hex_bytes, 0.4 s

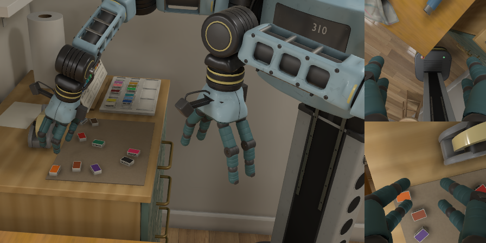R -275 580 899, -29 95 8, 26 -1 97, 41, tips 19 -29 131, 19 29 131, -19 28 131, -19 -28 131. L 84 420 630, 0 100 0, -59 0 81, 112, tips 19 66 131, 19 -66 131, -19 -66 131, -19 66 131. Base. Camera 1446, 3 49 87, 100 -6 0

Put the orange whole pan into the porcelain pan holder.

8106B58708628156B4A228008008008008008008008008008008008008017FC801800800800000800800800800800800800800800800800800800800800
